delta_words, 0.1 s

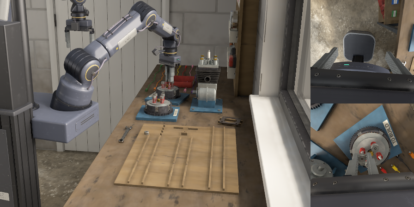R 73 555 2078, 0 100 0, -64 0 77, 18. L -347 377 1996, 0 100 0, 94 0 -33, 110. Base. Camera 668, 0 31 95, 100 0 0

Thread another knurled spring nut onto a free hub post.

R down 4 ccw 2 close 8 L right 0 tipaway 0 B500500500
